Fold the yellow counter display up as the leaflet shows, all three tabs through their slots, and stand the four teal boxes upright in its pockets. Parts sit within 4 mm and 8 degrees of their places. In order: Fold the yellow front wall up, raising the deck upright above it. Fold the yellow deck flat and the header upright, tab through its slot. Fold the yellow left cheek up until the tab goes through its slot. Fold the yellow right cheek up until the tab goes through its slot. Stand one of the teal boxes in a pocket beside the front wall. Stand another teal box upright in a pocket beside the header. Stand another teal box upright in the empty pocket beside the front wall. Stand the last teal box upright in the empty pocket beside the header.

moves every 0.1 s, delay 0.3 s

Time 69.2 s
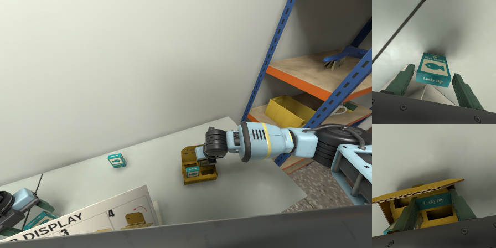C544 R521641334496595530599499515056e597572302 L372643273509599495554500584071e354553209

hold
R500500500500500500505 L500500500500500500483
hold
hold
hold
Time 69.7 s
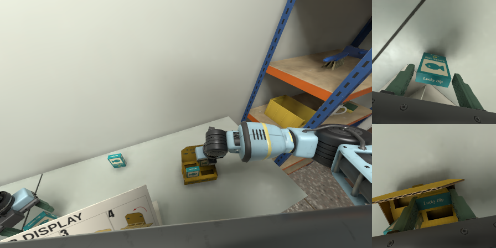C544 R521641334496595530599499515056e597573302 L372642273509599495554499584071e354553209

R500495500 L500495500
R501485499 L501487500
R504475496 L507477501500501500500
R509471493 L517469503500502500500
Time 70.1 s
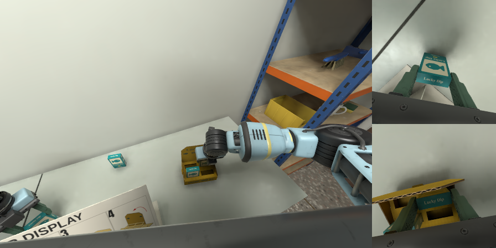C544 R521641334496595530599499515061e597573302 L372642273509599495554499584056e354553209

R519472490499500500506e520481494 L528466505500503500500
R532477487 L536467507500503500500
R542481484499500500509 L541470508500504500500
R547481482498499500500 L545473510499505500500
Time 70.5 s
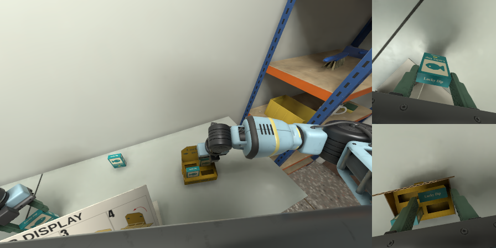C544 R523632333496595530599499515061e601568302 L376634274509599495555499583056e354553206

R547482482498499499505 L547478512499506500500
R545482483498500499500 L547484515500507500500
R539485485 L548488517500507500500e503489552
R529489489499500500500 L549492518500508499500e508486557
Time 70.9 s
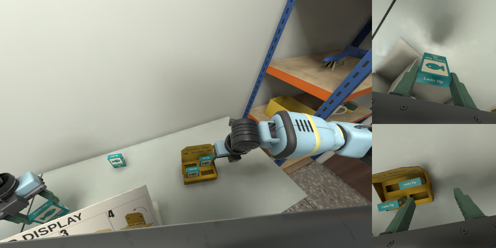C544 R540622326496596529599500516072e617561292 L393620277509599494560500580056e353551214

R519493493499500500503 L549494519500508499500
R511495496 L548495520500508500500
R505497499 L549495520500509500500
L549495520500509499500
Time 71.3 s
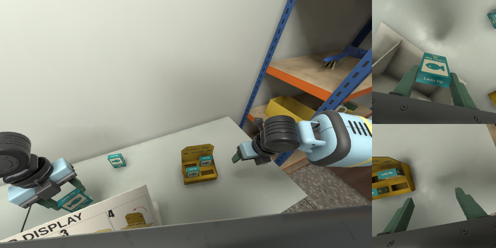C544 R556616320496596527599499516077e630556278 L414615284508599493568500573056e355546236

L549496519500509499500e532491552
L549496519501508499500e536491548
L549495519501508500500e539493544
L548495519500509500500e541495540
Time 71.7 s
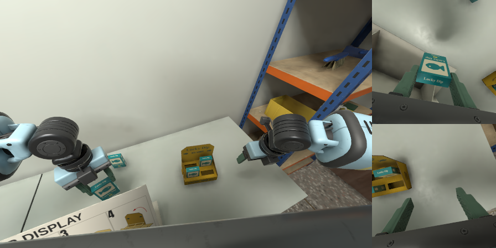C544 R559614318496596526599500516080e633555274 L435612293506599492577500563056e365542262

R500501499 L549495520500509499500e543497537
L548496519500508499500e544499532
L548495519501508499500e545498528
L549495519500509500500
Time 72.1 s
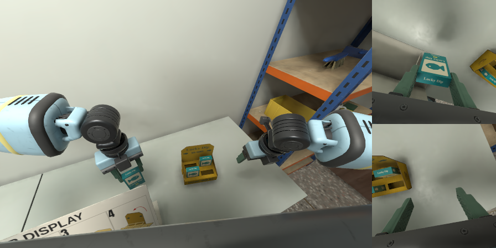C544 R559614319496596527599499516080e632555275 L456611302505599491585500553056e382539282

L548496519500509500500
L549494520501509499500
L548495519501508499500
R500500500 L548496519500508500500e551501511
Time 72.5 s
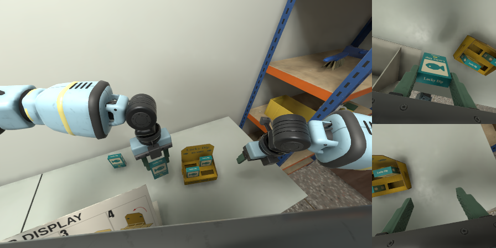C544 R559615318496596526599499516080e633555275 L477609310505599490591500542056e402539295

L548498518500508500500e552502507
L549501518501509500500e554506504
L546508514501508500500e550510501
L539517509500505499500e543514499
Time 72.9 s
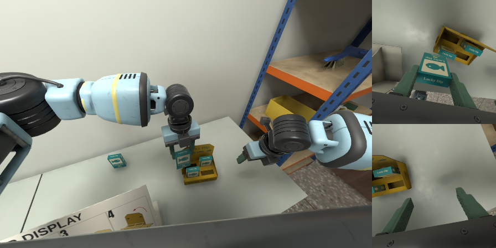C544 R559614318496596526599499516080e633555275 L498606318504599490595500530056e424540301

L528527503500503499500
L518536498
L511540496
L505535498501500500500
